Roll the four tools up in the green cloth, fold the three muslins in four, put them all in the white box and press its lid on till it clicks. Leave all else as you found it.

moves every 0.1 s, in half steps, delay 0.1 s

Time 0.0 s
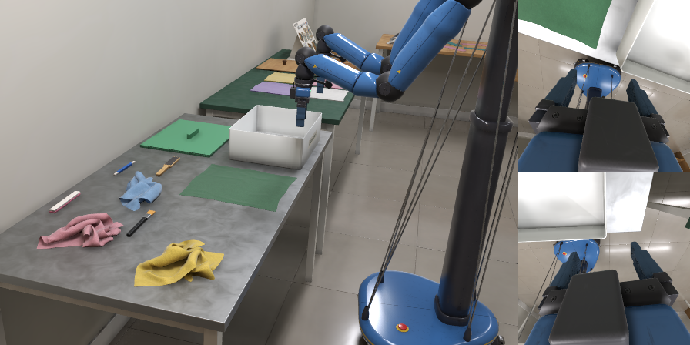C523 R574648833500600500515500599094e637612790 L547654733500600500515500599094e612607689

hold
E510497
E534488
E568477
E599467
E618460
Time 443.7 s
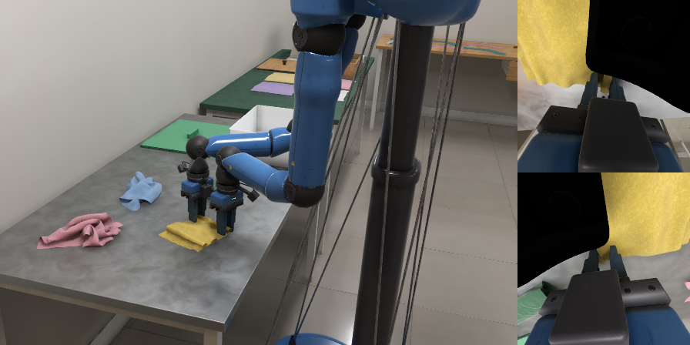C523 R462705635498600497436496424024e540635652 L485705616497600497564504577024e535639554

L502508498500500500497
hold
R502508502502500498494 L502506500500500498496
hold
R502508502500500500494 L500508498500500500495
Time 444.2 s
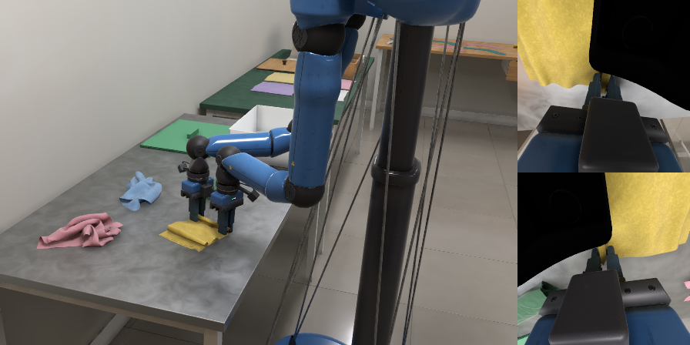C523 R462705635497600497436496424015e541635652 L485705616497600497564504577014e535639554

hold
R502508502502500498495 L500508498500500498495
R502508500502500498495 L498508498500500498495
R500510500 L498508498
hold
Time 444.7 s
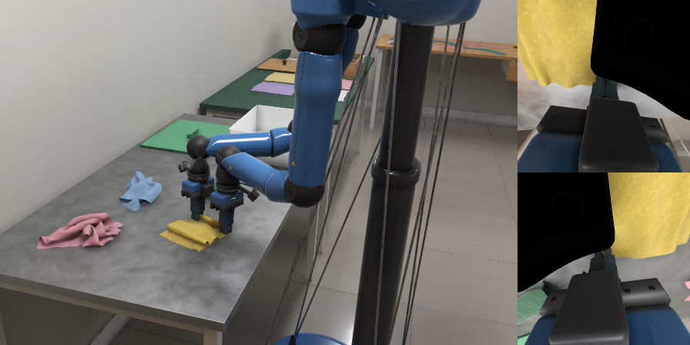C523 R462705635497600497436496424004e541636652 L485705616498600497564504577005e535639554

L500506498
L500506498500500500490
hold
hold
L498508498
hold
hold
L498506498
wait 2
R500506500
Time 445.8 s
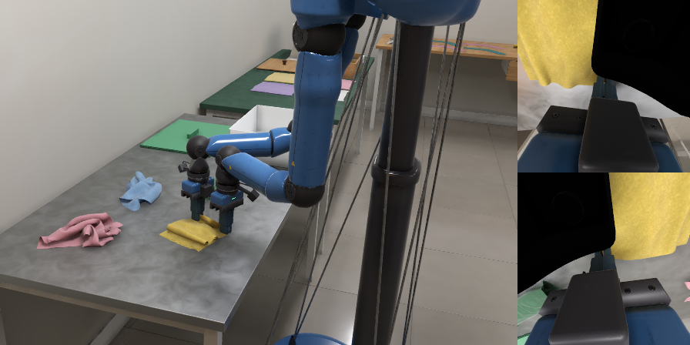C523 R462705635498600497436496424004e541635652 L485705616497600498564504577003e535639554

hold
R500508500 L500508498
hold
L500506498
hold
hold
L500508498
hold
hold
hold
R500506500 L500506498
hold
R500508500
L500508498
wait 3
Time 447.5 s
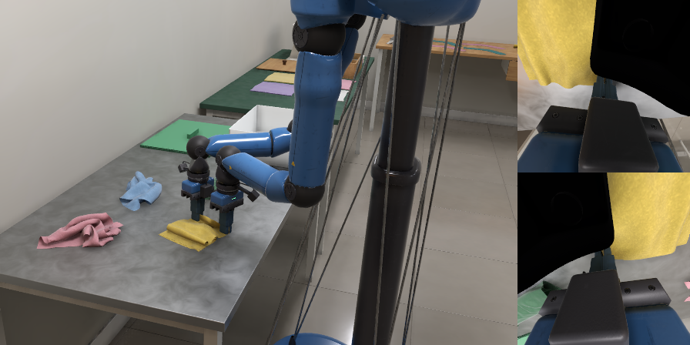C523 R462705635498600497436496424004e541635652 L485705616497600498564504577003e535639554

L500506498
hold
hold
R500506500 L500508498
hold
R500508500
hold
L500506498
hold
hold
L500508498
hold
R500506500
hold
R500508500 L500506498
hold
hold
L500508498
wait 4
R500498500 L498498498
R498486500 L497486496
R496474499 L497474496
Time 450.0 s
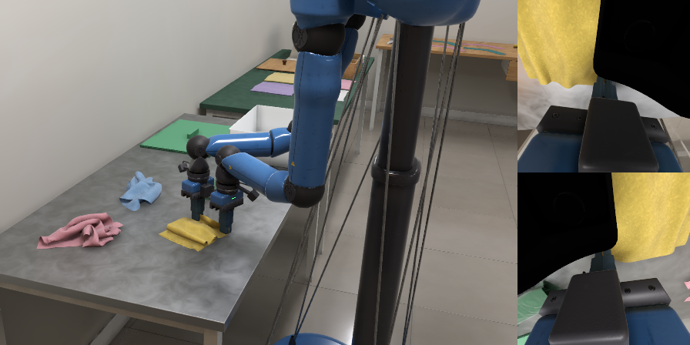C523 R462705635498600497436497424003e541636652 L485705616498600497564504577003e535639554

R498464498 L499466496500502500500
R500462498 L500464498
R500466498 L500466498
R498474498 L500474498500500498500
R498484500 L500484498
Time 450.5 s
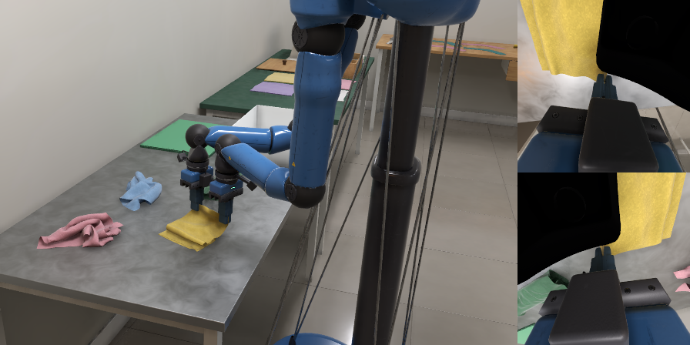C523 R462696635498600497436497424003e541636652 L485696615497600498565503576003e535639554

R498492500 L500492500
R500498500
hold
hold
R495486495496502503500 L493486493498504502500
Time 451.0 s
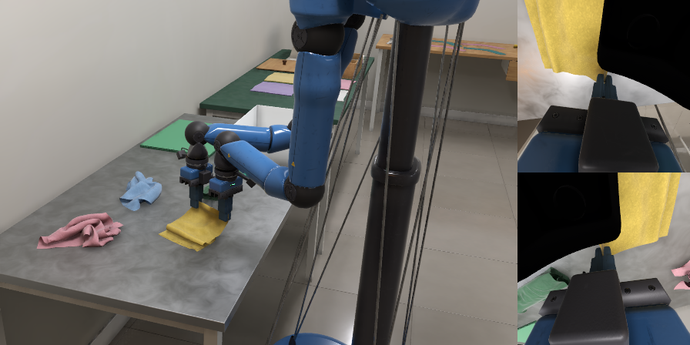C523 R461694635498600497436497424003e541636652 L485694615498600498565503576003e535639554

R488472490495506505500 L484472484495508505500
R486462488493510505500 L479462479491510507500
R484456486491512507500 L474456477491512509500
R482450488491514509500 L472450476490514512500
R482448490490516512500 L470448478488514512500
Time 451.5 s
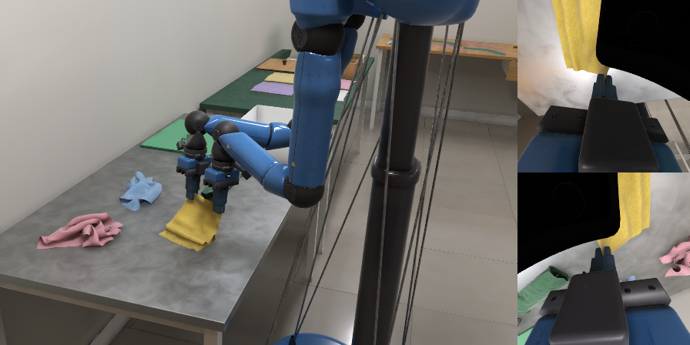C523 R458685632492599491430488430003e541635652 L479685610491599492571511570003e535639554

R485448494490516512500 L471448484490514512500
R488452498489516510500 L474450490490514512500
R488454500490516512500 L475454494490516512500
R488454504490516514500 L475454496490518514500
R489454508490518516500 L475454498490518516500
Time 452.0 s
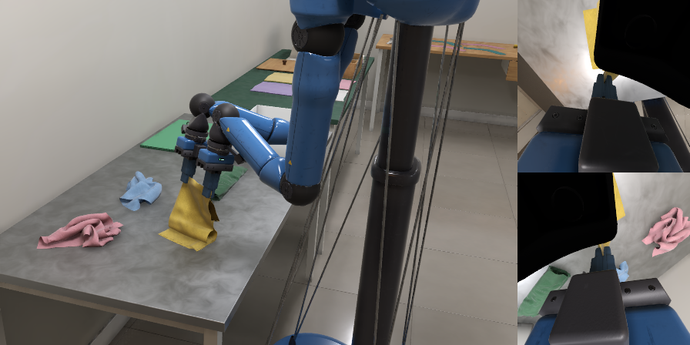C523 R454671631479596484422473443003e542636652 L472671606479597485578526557003e533639556

R491454509492518515500 L474454500490518516500
R491456509492518515500 L474454500490518516500
R490456512492520515500 L474456500490518516500
R492456513492520515500 L474456502492520515500
R494456513494520513500 L472456504494522515500
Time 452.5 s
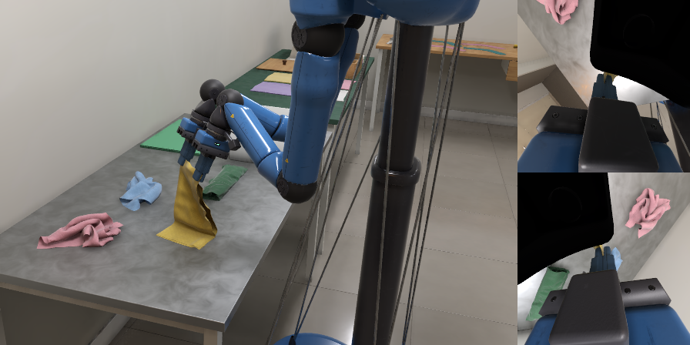C523 R451658634462590482418457461003e546637654 L464658606462591482582542539003e531639559

R496456513494520513500 L475456506494520513500
R496458515496522511500 L475458508494520513500
R497458519496522511500 L475458512496522511500
R499458518498522510500 L476458516498522510500
R501458522499522508500 L476456518498522510500
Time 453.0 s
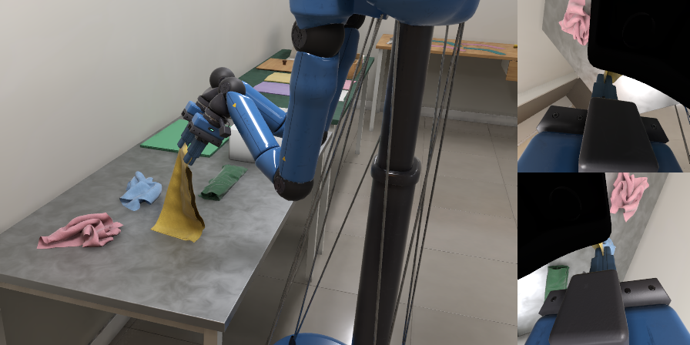C523 R450646638448584486418446480003e548637654 L457646609448585487582553520003e529638562

R502458524499524508500 L479458521498524510500
R502460528499524508500 L477460526499524510500
R504462528499524508500 L478460528501524508500
R504464530501524506500 L480464529501524506500
R505468532501524504500 L480468531501526506500
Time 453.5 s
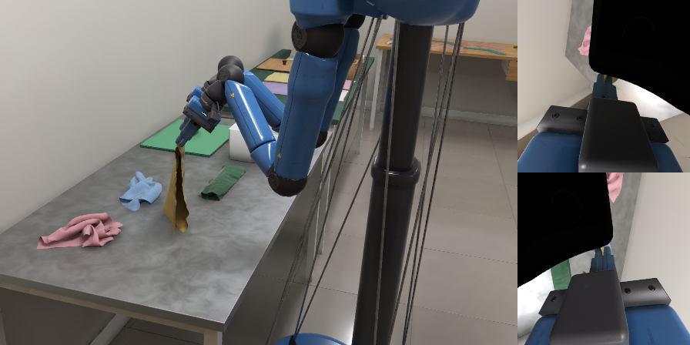C523 R451635645440580499420440499003e548637654 L451635615440580499580560501003e526638566

R507474535501526504500 L481474535501526504500
R510476539500528502500 L482476541500526500500
R513478547500530500500 L483478551500530500500
R514480555502532500500 L485478563500532500500
R516482556502530500500 L486482567500530500500
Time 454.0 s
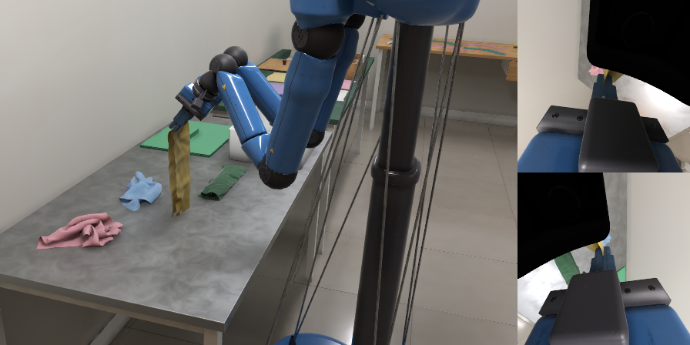C523 R453628657440579515424438520003e546637654 L446628627440579515576562480003e520636572

R516484554500528500500 L489484562500528500500
R512488541500522498500 L493488548502522500500
R508492527500514500500 L497492533502514500500
R504496512 L498496516500508500500
R502498502502502500500
